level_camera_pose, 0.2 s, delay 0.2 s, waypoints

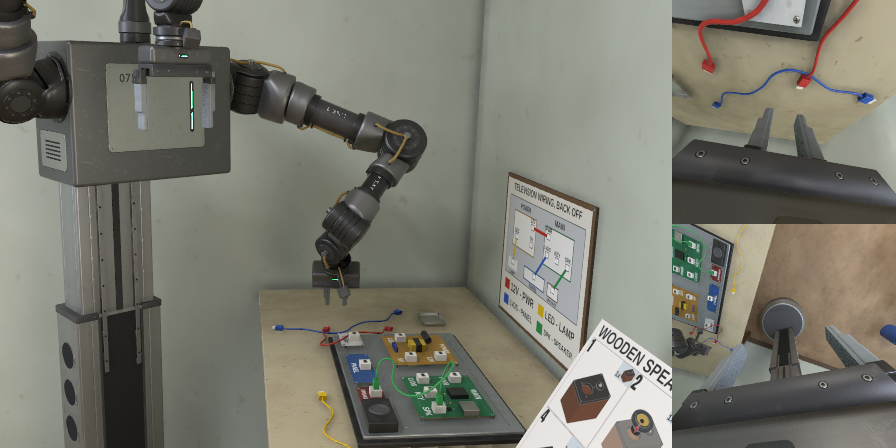R -263 96 1229, 0 100 0, -73 0 -68, 110. L 13 556 1717, 1 83 56, -100 0 2, 30. Base. Camera 640, 0 21 98, 100 -2 0
R434524557500600500427500432110 L503639679501583556400500502030 B500500500

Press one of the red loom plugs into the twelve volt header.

L497642677501581559400499502030
